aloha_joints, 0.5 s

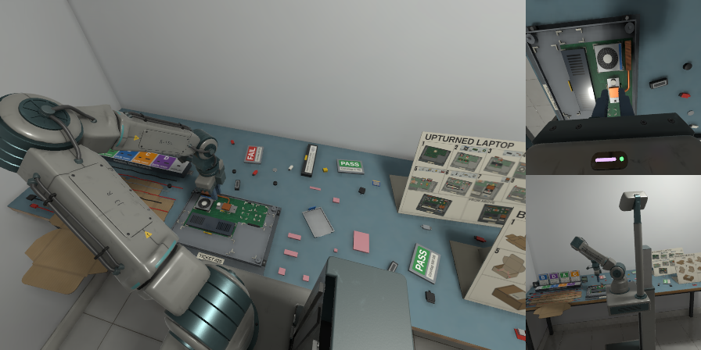R joints 14 51 -63 124 63 49 63, 236 -368 98, -4 0 -100, -1 -100 0, 18. Torso joints 561. Base. Head -74 49. Camera -55 75 770, 18 -64 -75, -96 -27 0
[0.251, 0.895, -1.093, 2.163, 1.100, 0.849, 1.094, 0.16, 0.561, 0.000, 0.000, 0.000, -1.299, 0.851]

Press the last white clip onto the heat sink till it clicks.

[0.252, 0.911, -1.092, 2.164, 1.120, 0.852, 1.079, 0.16, 0.603, 0.000, 0.000, 0.000, -1.298, 0.850]
